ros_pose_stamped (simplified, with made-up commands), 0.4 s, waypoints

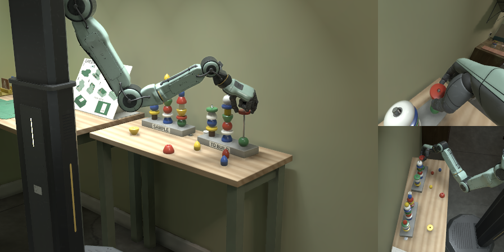R 543 -472 197, 41 15 -90, 35 -94 0, 31, tips 20 20 149, 20 86 150, 8 54 76, -13 51 67. Camera -1238 -1545 738, 76 59 -28, 61 -79 0
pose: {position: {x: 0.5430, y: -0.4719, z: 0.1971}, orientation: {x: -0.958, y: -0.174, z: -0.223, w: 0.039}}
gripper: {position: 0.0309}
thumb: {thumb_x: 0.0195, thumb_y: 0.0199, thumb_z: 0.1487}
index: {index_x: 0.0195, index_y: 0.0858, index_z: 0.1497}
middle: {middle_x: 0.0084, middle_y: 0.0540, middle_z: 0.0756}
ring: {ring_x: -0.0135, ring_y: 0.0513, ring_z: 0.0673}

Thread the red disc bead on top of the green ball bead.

pose: {position: {x: 0.5432, y: -0.4719, z: 0.1242}, orientation: {x: -0.958, y: -0.174, z: -0.223, w: 0.039}}
gripper: {position: 0.0155}
thumb: {thumb_x: 0.0206, thumb_y: 0.0397, thumb_z: 0.1453}
index: {index_x: 0.0222, index_y: 0.0684, index_z: 0.1457}
middle: {middle_x: 0.0085, middle_y: 0.0532, middle_z: 0.0763}
ring: {ring_x: -0.0135, ring_y: 0.0509, ring_z: 0.0675}
